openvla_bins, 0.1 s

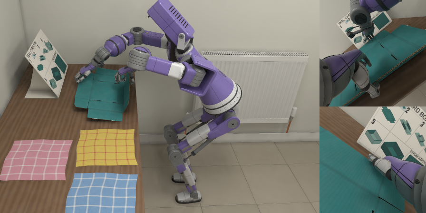R -452 -141 2093, -6 84 53, -99 0 -12, 0, tips 64 95 80, 23 80 105, 5 84 111, -13 78 106. L -212 -138 2024, -11 84 54, 99 11 4, 39, tips 16 -10 116, 15 -85 117, 6 -43 74, -10 -40 66. Base. Camera 1051, 6 -84 -54

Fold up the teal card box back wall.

128 128 128 128 128 128 0 128 128 128 128 128 128 128 128 128 128 128 128 129 121 118 127 137 134 158 126 132 128 127 122 129 128 128 128 128 128 128 128 128 128
